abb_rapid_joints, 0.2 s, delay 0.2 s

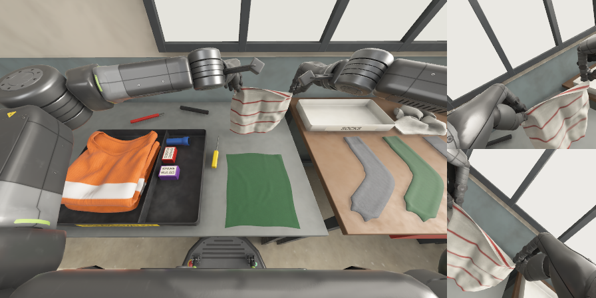R joints 118 60 -112 111 51 -47 63, 574 -251 265, 37 5 -93, 92 12 38, 0, tips 15 42 124, 26 50 126, 5 42 122, -10 43 56, -22 42 51. L joints 99 22 -89 100 41 -62 86, 574 -52 275, 33 -31 -89, -92 12 -38, 0, tips 15 -43 124, 22 -50 126, 4 -47 125, -13 -47 122, -27 -49 109. Torso joints 279. Base. Head 0 50. Camera 94 -2 560, 60 0 -80, 0 -100 0
T_ROB_R: MoveAbsJ [117.6,60.5,-111.5,111.3,50.7,-46.6,63.3], vmax, fine, tool0;
T_ROB_R: g_MoveTo 0.0;
T_ROB_R: Set_thumb [14.6,42.2,123.5];
T_ROB_R: Set_index [25.5,49.6,125.5];
T_ROB_R: Set_middle [5.3,41.9,122.0];
T_ROB_R: Set_ring [-10.1,42.6,55.9];
T_ROB_R: Set_little [-21.9,41.8,50.8];
T_ROB_L: MoveAbsJ [99.0,22.1,-88.6,99.9,41.0,-62.5,85.9], vmax, fine, tool0;
T_ROB_L: g_MoveTo 0.0;
T_ROB_L: Set_thumb [14.8,-42.7,124.2];
T_ROB_L: Set_index [22.1,-50.5,125.7];
T_ROB_L: Set_middle [3.5,-46.6,125.1];
T_ROB_L: Set_ring [-12.7,-46.7,121.9];
T_ROB_L: Set_little [-27.2,-48.7,109.1];
Set_torso [278.7];
Set_base [0.0,0.0,0.0];
Set_head [0.1,50.1];

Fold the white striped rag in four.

T_ROB_R: MoveAbsJ [121.6,66.8,-113.0,122.4,52.0,-51.9,64.3], vmax, fine, tool0;
T_ROB_R: g_MoveTo 0.6;
T_ROB_R: Set_thumb [19.6,74.0,106.5];
T_ROB_R: Set_index [17.6,31.0,116.6];
T_ROB_R: Set_middle [4.2,31.0,114.7];
T_ROB_R: Set_ring [-10.0,42.5,55.9];
T_ROB_R: Set_little [-21.3,41.0,51.4];
T_ROB_L: MoveAbsJ [100.8,23.8,-89.0,110.8,42.4,-69.6,91.8], vmax, fine, tool0;
T_ROB_L: Set_thumb [22.4,-86.7,95.4];
T_ROB_L: Set_index [17.2,-22.4,110.6];
T_ROB_L: Set_middle [5.7,-34.4,117.9];
T_ROB_L: Set_ring [-12.7,-47.2,121.5];
T_ROB_L: Set_little [-27.6,-49.5,109.1];
Set_base [-0.1,0.2,0.0];
